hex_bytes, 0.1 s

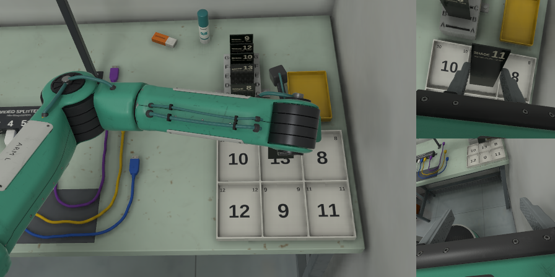R 136 645 -191, -8 55 83, 99 10 3, 110. L 93 846 497, 1 88 48, 100 0 -1, 50. Camera 960, -5 87 50, 100 6 0

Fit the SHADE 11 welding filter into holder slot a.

80080080080080080000086C79C8207FB8E97EFA15
